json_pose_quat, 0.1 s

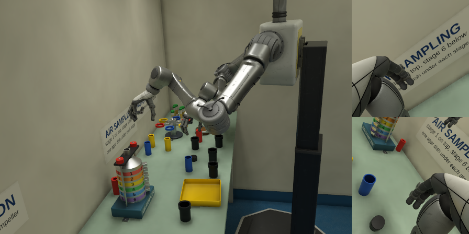R 449 190 980, -1 -1 -100, 70 71 -1, 60, tips 12 12 134, 25 89 136, 6 89 136, -11 44 71. L 601 417 1121, 0 0 -100, -97 -24 0, 72, tips 11 -7 134, 26 -95 135, 7 -95 135, -11 -43 71. Base. Camera -153 1537 1589, 43 -84 -33, -90 -44 -8
{"right": {"position": [0.449, 0.190, 0.980], "rotation": [0.002, -0.380, -0.925, 0.005], "gripper": 0.060, "thumb": [0.012, 0.012, 0.134], "index": [0.025, 0.089, 0.136], "middle": [0.006, 0.089, 0.136], "ring": [-0.011, 0.044, 0.071]}, "left": {"position": [0.601, 0.417, 1.121], "rotation": [0.001, 0.788, -0.615, 0.000], "gripper": 0.072, "thumb": [0.011, -0.007, 0.134], "index": [0.026, -0.095, 0.135], "middle": [0.007, -0.095, 0.135], "ring": [-0.011, -0.043, 0.071]}, "base": [0.000, 0.000, 0.000]}

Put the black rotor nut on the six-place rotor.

{"right": {"position": [0.445, 0.209, 0.927], "rotation": [0.001, -0.354, -0.935, 0.000], "ring": [-0.010, 0.043, 0.071]}, "left": {"rotation": [0.000, 0.788, -0.615, -0.001], "thumb": [0.012, -0.006, 0.134], "ring": [-0.011, -0.044, 0.071]}}
